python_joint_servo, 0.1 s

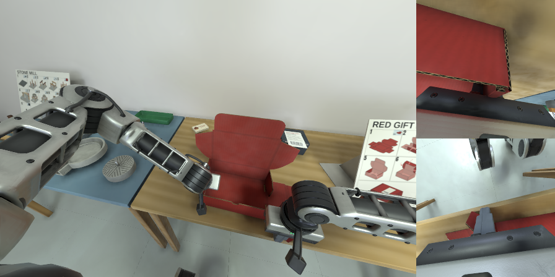R joints 69 46 -98 130 64 -83 87, 286 -145 793, -1 -2 -100, 1 100 -2, 0. L joints 89 26 -125 117 36 -69 113, 422 101 785, 53 3 -85, -1 100 2, 10. Torso joints 377. Base. Camera 120 20 1260, 74 18 -64, 24 -97 0
right.servo_j([1.198, 0.809, -1.706, 2.268, 1.119, -1.454, 1.513])
right.gripper.move(0.000)
left.servo_j([1.550, 0.460, -2.188, 2.050, 0.636, -1.206, 1.965])
left.gripper.move(0.010)
torso.move(0.377)
base.move(0.000, 0.000, 0.000)

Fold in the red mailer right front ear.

right.servo_j([1.183, 0.908, -1.733, 2.282, 0.973, -1.400, 1.465])
left.servo_j([1.515, 0.423, -2.205, 2.013, 0.590, -1.237, 1.997])
left.gripper.move(0.000)
torso.move(0.376)
